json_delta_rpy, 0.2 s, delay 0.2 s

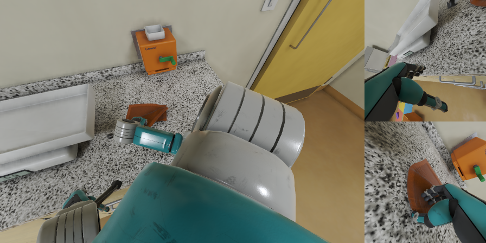R 330 -228 11, 2 -5 -100, 51 -86 5, 29, tips 10 12 82, 14 51 83, 3 51 83, -8 50 80, -19 49 72. L 254 19 100, 0 0 -100, -100 0 0, 63, tips 10 8 81, 14 -69 82, 3 -70 83, -8 -70 80, -19 -69 68. Camera 55 -64 477, 24 -49 -84, -90 -44 0

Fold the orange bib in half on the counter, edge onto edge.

{"right": {"position": {"x": 1.6, "y": -2.3, "z": 0.0}, "grip": 0.26, "thumb": {"thumb_x": 0.0, "thumb_y": 2.0, "thumb_z": 0.0}, "index": {"index_x": 0.0, "index_y": -2.9, "index_z": 0.0}, "middle": {"middle_x": 0.0, "middle_y": -2.9, "middle_z": -0.1}, "ring": {"ring_x": 0.0, "ring_y": -3.1, "ring_z": 0.0}, "little": {"little_x": 0.0, "little_y": -3.1, "little_z": 0.0}}}
